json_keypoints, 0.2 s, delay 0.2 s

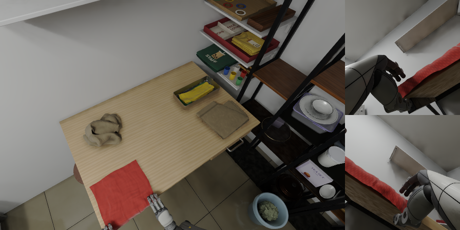R 575 -127 -8, 97 -2 -23, 23 -1 97, 55, tips 13 15 134, 25 86 135, 7 87 135, -11 87 131. L 581 112 -4, 98 -2 -22, -22 1 -98, 55, tips 13 -15 134, 25 -86 135, 6 -86 136, -12 -87 132. Base. Camera 379 -106 1087, 45 -34 -83, -59 -81 2
{"right": {"points": [457.8, -124.8, 18.7, 566.2, -126.7, -44.9, 583.1, -127.2, 28.1], "thumb": [12.8, 15.3, 134.0], "index": [24.5, 86.2, 135.0], "middle": [6.5, 86.6, 135.3], "ring": [-11.4, 87.0, 131.0]}, "left": {"points": [464.2, 114.4, 22.3, 573.0, 112.1, -40.7, 589.5, 111.7, 32.7], "thumb": [12.7, -15.0, 134.1], "index": [24.7, -86.4, 135.3], "middle": [6.5, -86.5, 135.7], "ring": [-11.6, -86.9, 131.6]}, "base": [0.0, 0.0, 0.000]}

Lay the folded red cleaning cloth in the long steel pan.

{"right": {"points": [457.4, -125.0, 20.5, 565.9, -126.9, -43.0, 582.7, -127.4, 29.8], "thumb": [12.6, 15.1, 134.0], "index": [24.5, 86.4, 135.1], "middle": [6.5, 86.7, 135.3], "ring": [-11.3, 87.2, 131.0]}, "left": {"points": [464.0, 114.7, 24.2, 572.9, 112.4, -38.7, 589.3, 112.0, 34.6], "thumb": [12.5, -14.7, 134.1], "index": [24.7, -86.6, 135.3], "middle": [6.5, -86.5, 135.6], "ring": [-11.6, -87.1, 131.6]}, "base": [-0.1, 0.0, 0.000]}
